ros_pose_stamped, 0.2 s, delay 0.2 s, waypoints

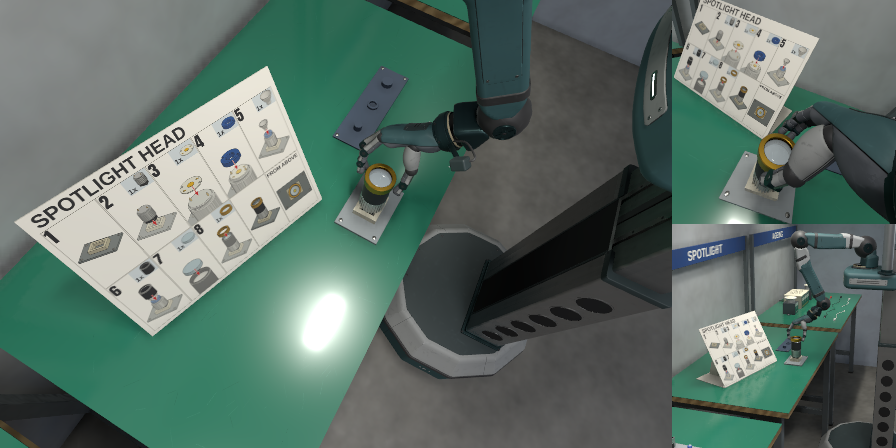R 392 144 133, 9 40 -91, 99 -17 2, 62, tips 15 6 125, 24 84 126, 6 83 125. Camera 345 534 757, 11 -39 -92, -89 -45 8
pose: {position: {x: 0.3920, y: 0.1437, z: 0.1326}, orientation: {x: -0.745, y: -0.633, z: -0.166, w: 0.127}}
gripper: {position: 0.0619}
thumb: {thumb_x: 0.0148, thumb_y: 0.0064, thumb_z: 0.1247}
index: {index_x: 0.0238, index_y: 0.0835, index_z: 0.1257}
middle: {middle_x: 0.0061, middle_y: 0.0830, middle_z: 0.1250}

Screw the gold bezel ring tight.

pose: {position: {x: 0.3917, y: 0.1458, z: 0.1342}, orientation: {x: -0.632, y: -0.773, z: -0.045, w: 0.043}}
gripper: {position: 0.0626}
thumb: {thumb_x: 0.0148, thumb_y: 0.0079, thumb_z: 0.1247}
index: {index_x: 0.0238, index_y: 0.0851, index_z: 0.1257}
middle: {middle_x: 0.0061, middle_y: 0.0846, middle_z: 0.1250}
